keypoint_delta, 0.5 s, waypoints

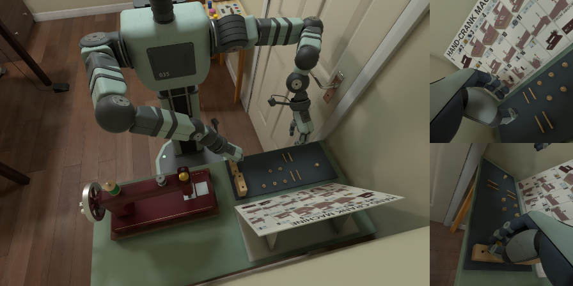R 75 774 421, 4 98 18, 96 1 -29, 3, tips 14 31 104, 20 43 105, 5 50 105, -8 34 48. L 290 660 436, 1 100 -2, -39 2 92, 26, tips 13 -20 104, 20 -59 105, 5 -59 105, -8 -34 55. Base. Camera 849, 0 85 53, 100 0 0

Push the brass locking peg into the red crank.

R457452491503499499495499502t499509496i499497499m500493497r500501500 L500500500498500504502500496t500500500i500499500m500500500r500500500 B500500500
